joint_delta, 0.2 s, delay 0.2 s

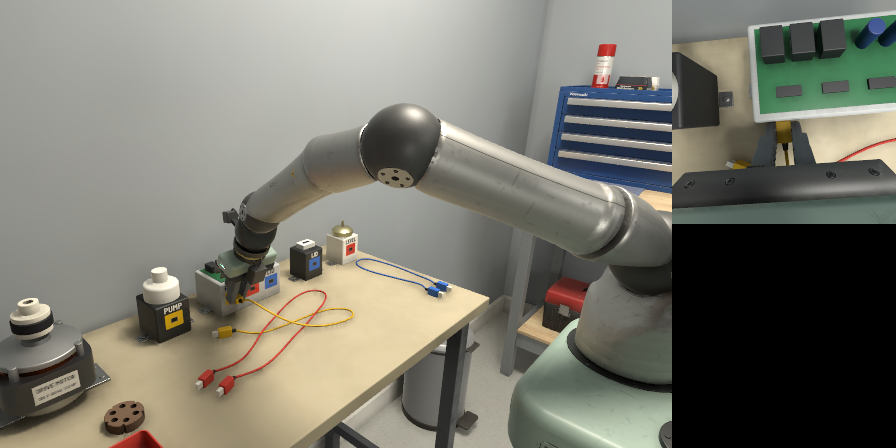R joints -51 65 -51 82 -118 -36 163, 698 223 49, 41 0 -91, 0 -100 0, 17. Torso joints 524. Camera -36 722 507, 64 -70 -33, -73 -68 2

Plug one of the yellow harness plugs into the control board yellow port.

R500497502505503506494513
